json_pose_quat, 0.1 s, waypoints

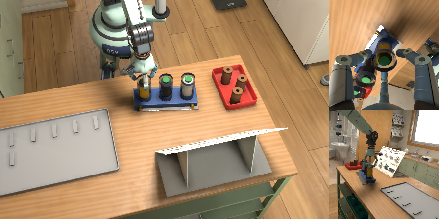R 407 197 149, 0 0 -100, -96 -29 -1, 64, tips 0 -40 147, 35 20 147, -35 20 147. Base. Camera 1308 361 1276, -56 -5 -83, -10 99 1
{"arm": {"position": [0.407, 0.197, 0.149], "rotation": [0.003, -0.804, 0.595, -0.001], "gripper": 0.064, "thumb": [0.000, -0.040, 0.147], "index": [0.035, 0.020, 0.147], "middle": [-0.035, 0.020, 0.147]}, "base": [0.000, 0.000, 0.000]}

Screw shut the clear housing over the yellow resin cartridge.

{"arm": {"rotation": [-0.001, -0.802, 0.598, -0.002], "gripper": 0.065, "thumb": [0.000, -0.041, 0.147]}}
